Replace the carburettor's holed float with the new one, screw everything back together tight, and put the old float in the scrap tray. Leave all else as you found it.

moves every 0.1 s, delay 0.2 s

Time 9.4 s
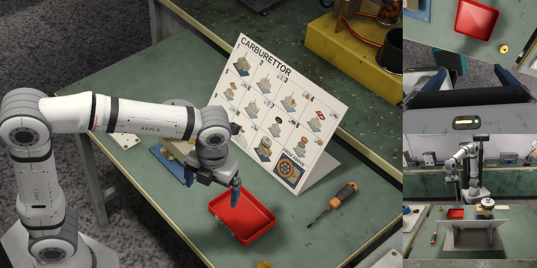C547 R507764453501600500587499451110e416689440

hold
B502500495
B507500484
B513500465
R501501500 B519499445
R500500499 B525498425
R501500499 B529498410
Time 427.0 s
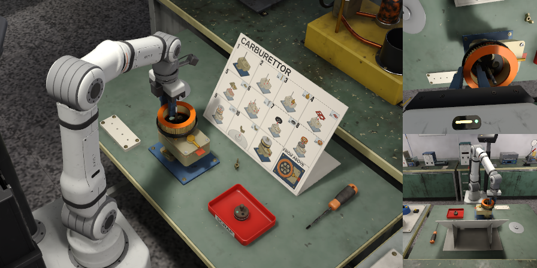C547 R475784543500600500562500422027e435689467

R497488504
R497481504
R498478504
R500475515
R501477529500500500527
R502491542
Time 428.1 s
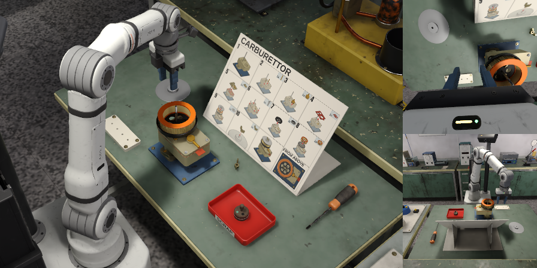C547 R474775564500600500562500422050e440693481

R501532543
R501534542
R501536540
R501537538
R501540534
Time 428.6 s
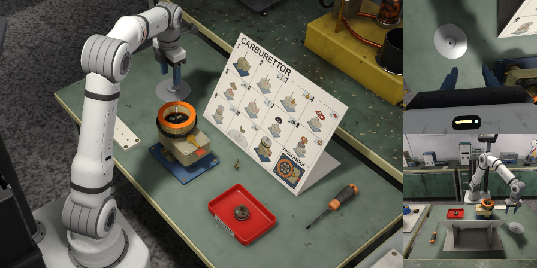C547 R474789586500600499562500422054e446702503

R500541530
R500536521
R500528513
R501515505
R500506502
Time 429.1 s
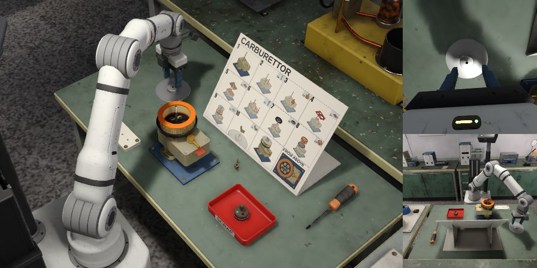C547 R474809603500600499562500422054e450715520

hold
hold
R500504500
R499509499
R499511499
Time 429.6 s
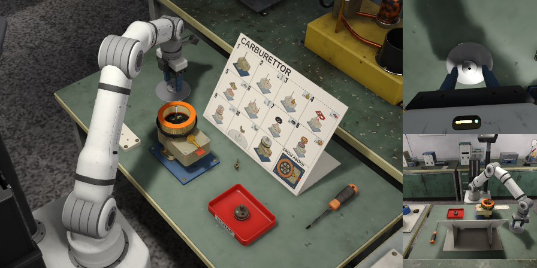C547 R474813604500600500562500422054e450717522

R499509500
hold
R500502500
hold
R500500500500499500460
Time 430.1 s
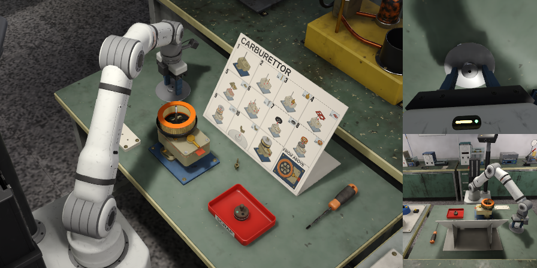C547 R474817604500600500562500422054e450718523

R500500500500499500460
R500499500500500500460
R500499500500501500460
R500499500500500500490
R500500500500500500490
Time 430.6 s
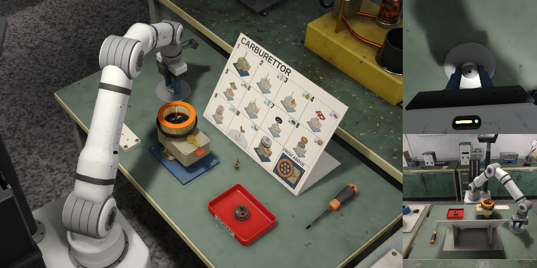C547 R474817604500600500563500422038e450718524

R500500500500500500490
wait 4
R500493500
R500484499
R500470493
R501461485
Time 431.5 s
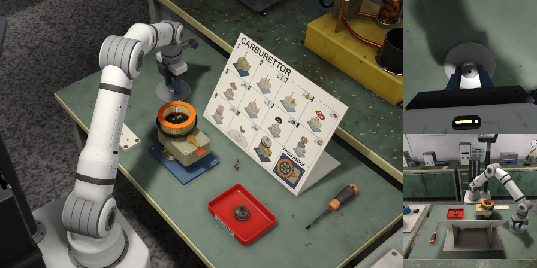C547 R474817604500600500562500422037e450718523

R502456475
R503456469
R503458464
R503460462
R504462460
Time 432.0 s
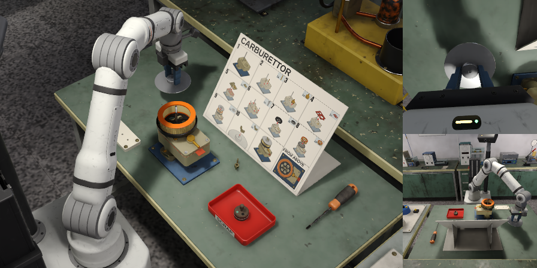C547 R475799595500600500562500422037e448708512

R504464458
R504465457
R504466456
R504468455
R504470454
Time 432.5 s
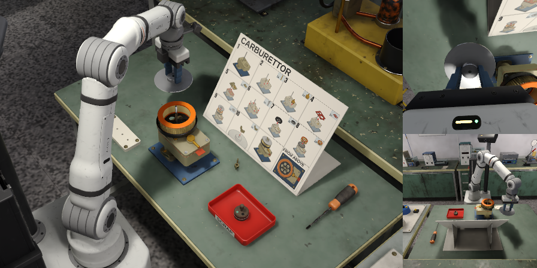C547 R477780575500600501562500422037e444697492

R504472453
R504475452
R505481450
R505490451
R504503461
